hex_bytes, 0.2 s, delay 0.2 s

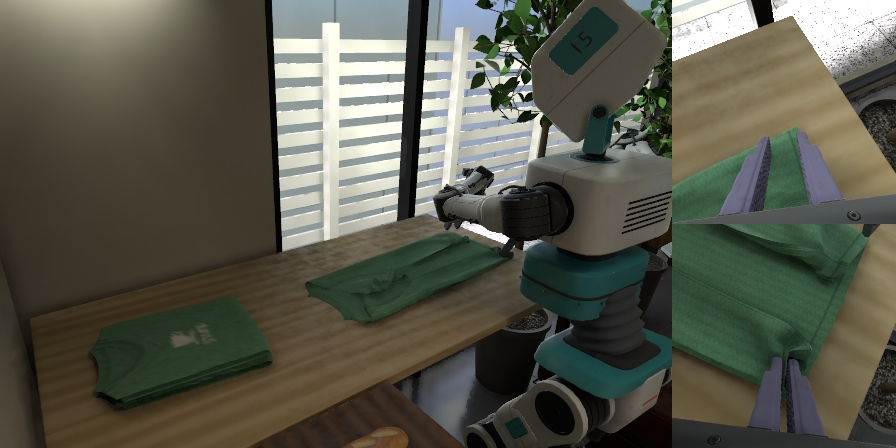R 561 639 1407, -36 90 23, 55 0 84, 7. L 426 609 1578, -17 84 52, 95 0 31, 31. Base. Camera 658, 0 36 93, 100 0 0

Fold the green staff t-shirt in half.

800800800800800800FF97DF7F4847800800800C11800800800
